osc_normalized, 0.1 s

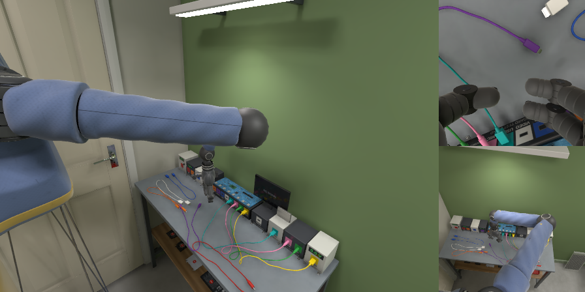R 727 -219 81, 3 -2 -100, 63 78 0, 27, tips 0 -26 159, 15 24 160, -15 24 160. Base. Camera 37 -882 814, 69 60 -41, 66 -75 1

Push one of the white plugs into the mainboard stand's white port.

[-0.036, 0.072, 0.003, 0.003, 0.005, -0.144, 0.64, 0.000, 0.000, 0.000, 0.000, 0.000, 0.000, 0.000, 0.000, 0.000, 0.000, 0.000, 0.000]
